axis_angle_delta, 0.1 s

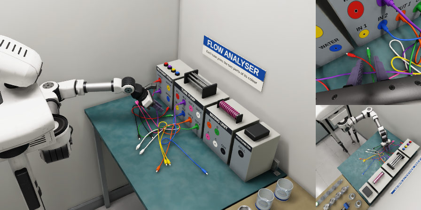R 803 181 67, 67 -19 -72, -28 -96 0, 26. Base. Camera 150 -954 1028, 40 71 -58, 87 -49 0

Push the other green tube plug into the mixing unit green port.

position: -0.1 0.0 -1.0; rotation: -0.26 -0.44 -0.86 0.8
base: 0.0 0.0 0.0
